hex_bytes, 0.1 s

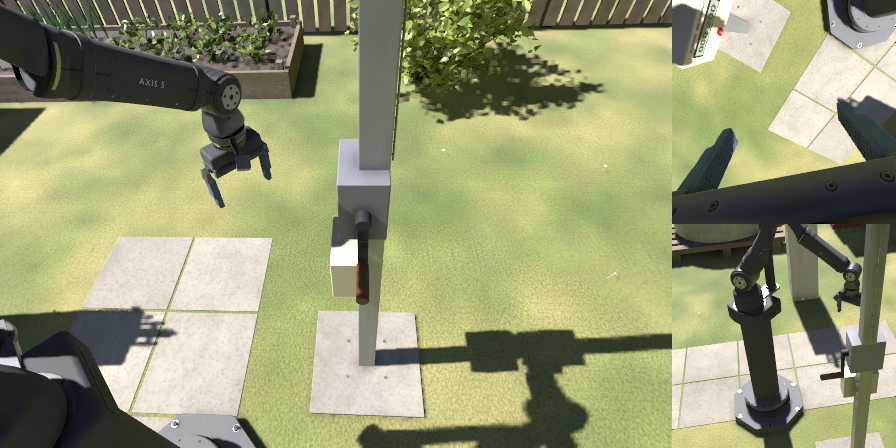R -222 560 603, 0 100 0, -74 0 -67, 110. Camera 1462, -3 75 66, 100 4 0

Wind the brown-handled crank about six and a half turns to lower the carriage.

7FE8028007FE7FF801000
